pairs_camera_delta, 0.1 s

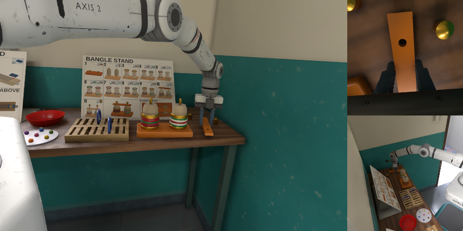R 139 31 815, -7 95 31, 100 8 -1, 31. Base. Camera 302, 7 -95 -32

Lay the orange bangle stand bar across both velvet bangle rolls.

position x=-4 y=-35 z=-17 rotation rx=+0.3 ry=-4.1 rz=-1.4 grip=-8 | base forward=+0 left=+0 turn_left=+0.0
